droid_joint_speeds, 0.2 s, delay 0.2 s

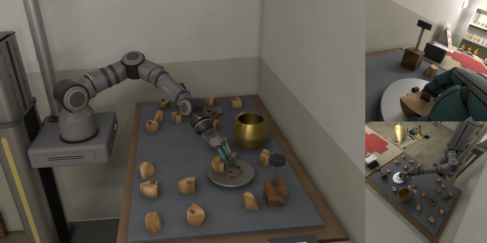R joints 144 -75 107 95 61 17 50, 589 -231 54, 47 -16 -87, 6 -98 21, 33, tips 13 14 105, 18 61 105, 3 60 105. Torso joints 460. Base. Camera 426 -1177 694, 2 89 -46, 100 -5 -5

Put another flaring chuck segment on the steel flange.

[-0.01, 0.05, -0.06, 0.00, -0.03, 0.06, -0.02, 0.39, 0.000, -0.032, 0.000, 0.000, 0.044, 0.000, 0.000, 0.041, 0.000, 0.000, 0.000, 0.000, 0.00]
